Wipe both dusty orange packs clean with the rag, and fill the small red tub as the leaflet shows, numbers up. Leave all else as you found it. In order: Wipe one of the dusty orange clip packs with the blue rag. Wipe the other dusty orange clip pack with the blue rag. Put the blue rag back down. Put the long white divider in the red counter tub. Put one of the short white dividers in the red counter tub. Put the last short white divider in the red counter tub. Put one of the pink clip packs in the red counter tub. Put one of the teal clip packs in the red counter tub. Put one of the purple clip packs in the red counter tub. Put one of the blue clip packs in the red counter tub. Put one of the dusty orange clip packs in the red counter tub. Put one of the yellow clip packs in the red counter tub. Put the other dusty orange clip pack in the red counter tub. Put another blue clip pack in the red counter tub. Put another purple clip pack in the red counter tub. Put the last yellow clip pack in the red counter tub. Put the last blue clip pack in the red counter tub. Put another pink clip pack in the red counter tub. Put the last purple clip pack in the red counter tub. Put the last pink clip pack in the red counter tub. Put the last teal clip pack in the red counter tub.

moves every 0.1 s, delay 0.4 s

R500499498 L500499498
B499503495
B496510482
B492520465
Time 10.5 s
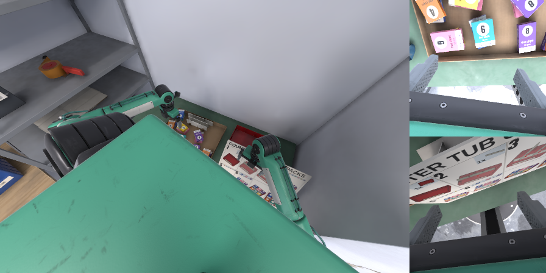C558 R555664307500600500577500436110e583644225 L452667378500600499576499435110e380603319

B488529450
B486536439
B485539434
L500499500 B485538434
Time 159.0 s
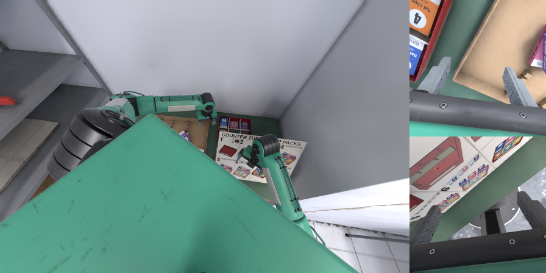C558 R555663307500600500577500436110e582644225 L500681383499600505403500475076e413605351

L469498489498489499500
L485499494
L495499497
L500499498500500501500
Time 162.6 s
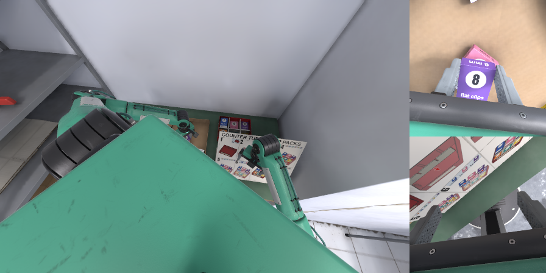C558 R555663307500600500577500436110e583643225 L471693364500600500423500436048e392595341

L564497524500459498500
L562496524500460498500
L563496524501459497500
L562497524501459497500
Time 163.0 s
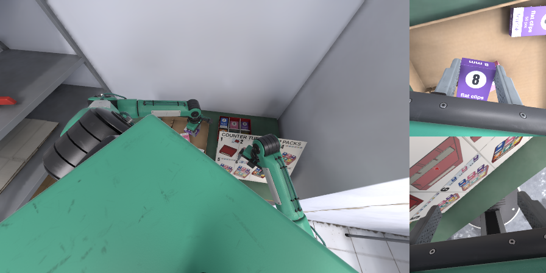C558 R555663308500600500577500436110e583643225 L491683371503600498457500410048e400602344

L562497524502460497500
L563497525502460498500
L563496525502459498500
L561496525502460498500
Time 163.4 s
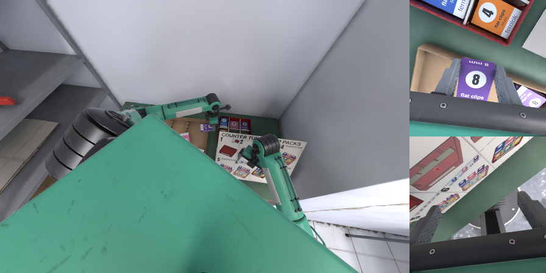C558 R555663307500600500577500436110e582643225 L517682382506600500515499401048e424618345

L561497524503460498500
L559497524503461498500
L556497522504463499500
L544497518503471500500
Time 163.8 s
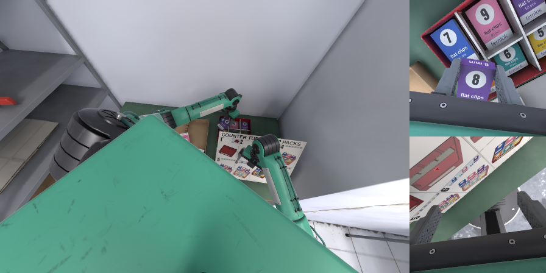C558 R555663307500600500577500436110e582643225 L543681392507600505568499426048e452625345

L531498512503480499500
L514498507502489499500
hold
hold
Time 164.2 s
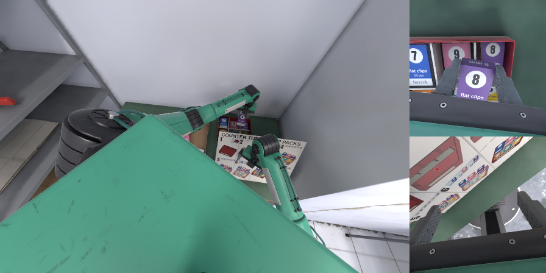C558 R555663307500600500577500436110e582644225 L568680402503599511596500472048e484621344

L498500499
hold
hold
L499506498503500500500
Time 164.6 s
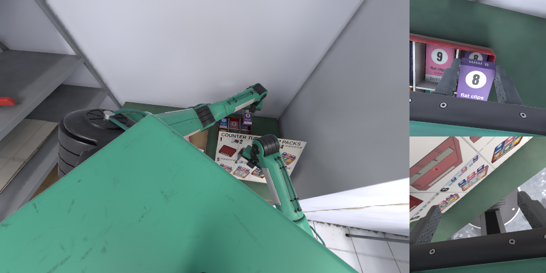C558 R554663307500600500577500436110e581644225 L573679405502599514599500486048e496615343

L498515497507500499500
L498523496510501498500
L499524496511501498500
L499521495508501499500
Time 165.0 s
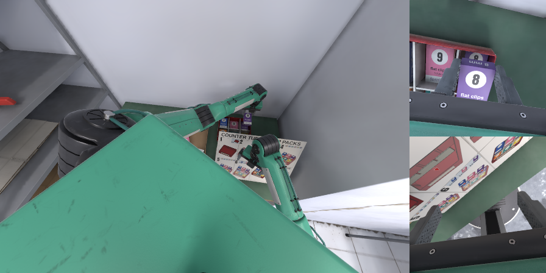C558 R554663307500600500577500436110e581644225 L574680405502599514599500486048e496615343

L500514495504500499510
L500505498501500500509
hold
L499499499
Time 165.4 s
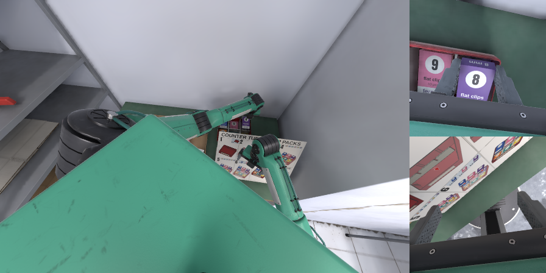C558 R555663307500600500577500436110e582644225 L573690404504596527599500485048e493621339

hold
hold
hold
hold
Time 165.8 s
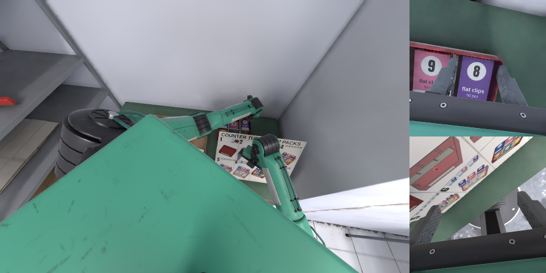C558 R554663307500600500577500436110e582644225 L573693403504596529599500485057e492622338

hold
L499498499
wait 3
L499488499
L496477498500499500519
L481471495500494500500e477505507
L464472491499488500500
L448481488499483500500
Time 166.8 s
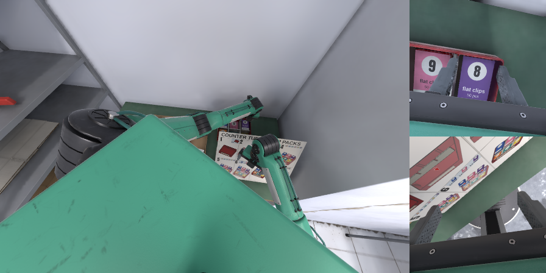C558 R555663307500600500577500436110e582644225 L573692403504596529599500485057e492622338

L439492486499479500500
L434498484499477500500
L435499484498478500500
L435500484498478500500e452512487
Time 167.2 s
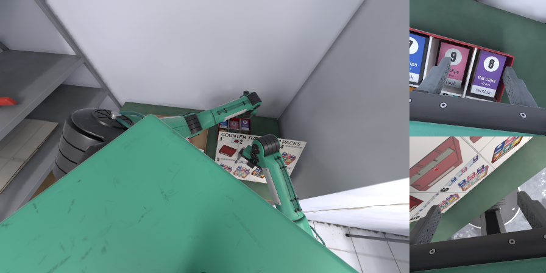C558 R554663307500600500577500436110e582644225 L563681401501596529600500496076e482625340

L435499484499478500500e453509486
L435499484499477500500e454509483
L435499483499477500500e456508480
L437499482499478500500e457506478
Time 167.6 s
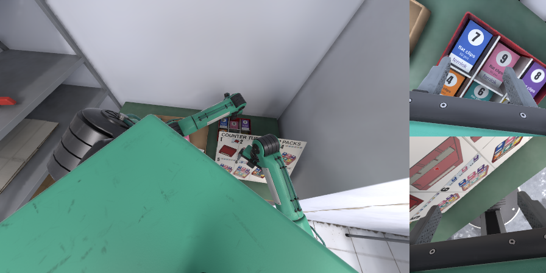C558 R555663307500600500577500436110e582644225 L537681395493596525596500527076e461634335

L437499480499478500500e458504476
L437499479498477500500e458502474
L437499479499477499500
L439498478499478499500
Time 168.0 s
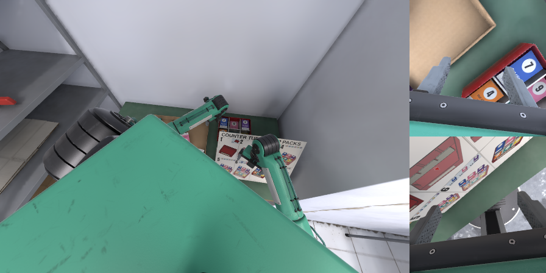C558 R555663307500600500577500436110e582644225 L510681388486597521582499557076e441638328

L438499476499478500500
L439498475499478500500
L440499474500478499500e466495462
L440499474500478499500e468493460
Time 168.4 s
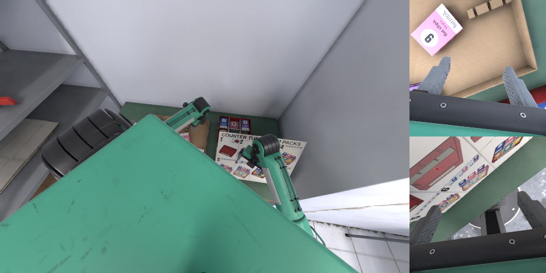C558 R555664307500600500577500436110e582644225 L484681380483597514560499580076e422639317

L440498474500478500500e473492458
L440498474500478500500e478492456
L442499474500478499500e482492457
L443499475500479499500
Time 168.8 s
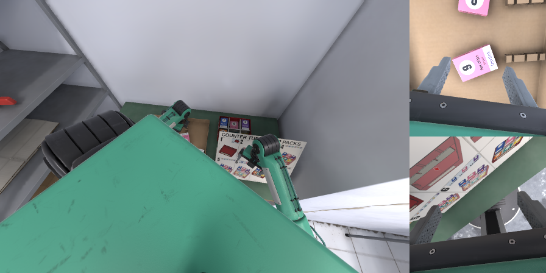C558 R555663308500600500577500436110e582643225 L459680370481598507532499595076e407637300

L447499477500481500500
L458498481500485500500
L472498487500489500500
L486499493
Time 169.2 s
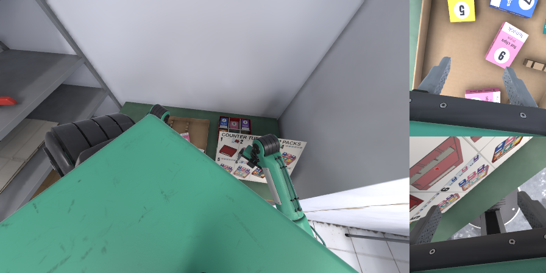C558 R555664308500600500577500436110e583643226 L434680360482598500500500600076e396634281

L496500497
hold
hold
hold
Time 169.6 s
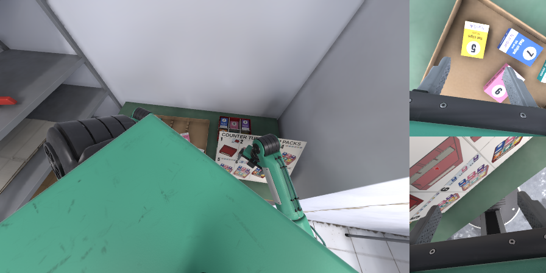C558 R555663308500600500577500436110e583643226 L418680353483599496479500598076e394632268

hold
L501506498500500502488e499499503
L502515498499500505500e500501505
L504528496498500508500e505505507
L505537496498500510500e509508509
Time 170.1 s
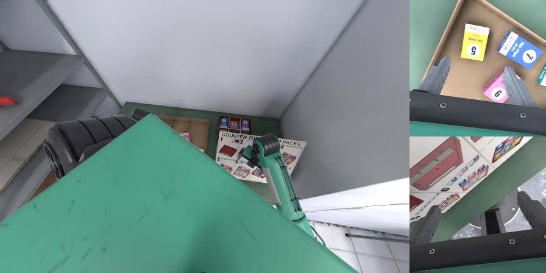C558 R555663308500600500577500436110e583643226 L418680353483598496479500598076e394631267

L505539496498500509500
L503536497499501507500
L502529498
L500520498
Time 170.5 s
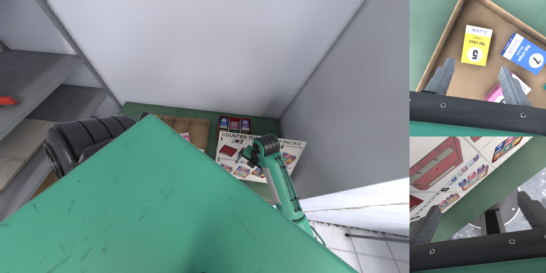C558 R555663308500600500577500436110e583643226 L419689352474596494479500598064e394632269

L500511499
L500504499
L500500499
hold
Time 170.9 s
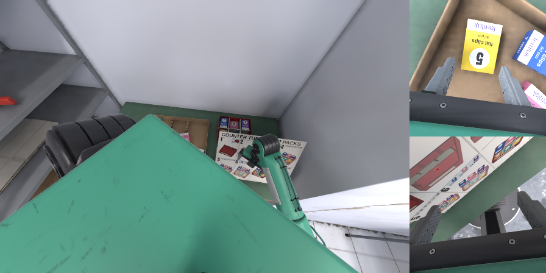C558 R555663308500600500577500436110e583643226 L420704351466594493480500598064e399636271

L500499499500500500460
L500499498500500500460
L500499499500500500460
L500499499500500500490
L500499499500500500490
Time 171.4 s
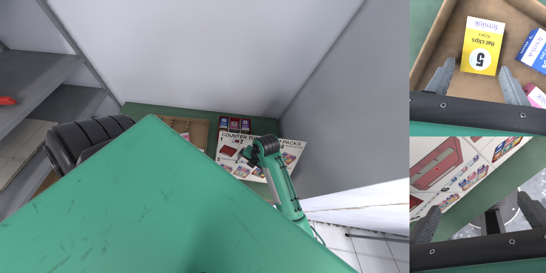C558 R555663308500600500577500436110e583643226 L420706352466594493480500598064e400636271

L500499499501500500490
hold
hold
hold
hold
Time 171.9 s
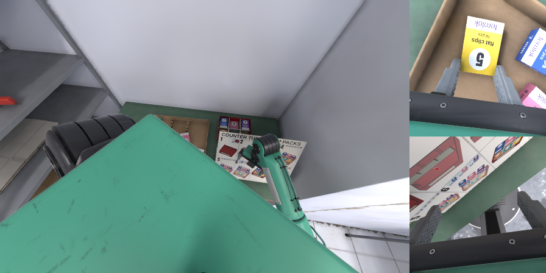C558 R555663308500600500577500436110e583643226 L420706352466594493480500598048e400636271

hold
hold
L501499499
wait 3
L500489498e496497502
L501475499e492495502
L502458499500501500500e489493503
L506448501499505500500e488491506
L518456506499517499500e485489514
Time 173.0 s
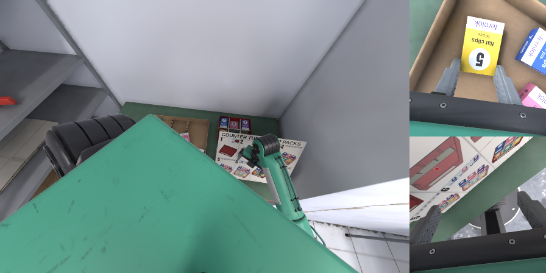C558 R555663308500600500577500436110e583643226 L420706352466594494480500598048e400636271

L531472512499530498500e484488523
L539487516499538498500e485488528
L541495517499540497500e488488530
L541498517499540497500e490488532
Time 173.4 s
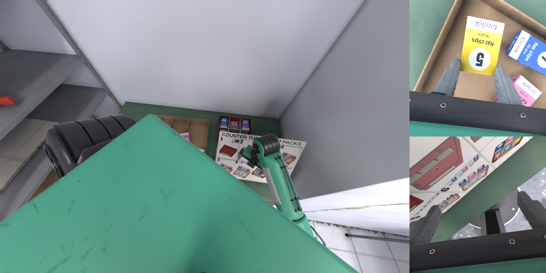C558 R555663308500600500577500436110e583643226 L421691352466594495483500599048e395633272

L542498516499540497500e492488534
L542498515498540497500e495488536
L542499514497540497500e498489537
L543499514497540498500e501489539
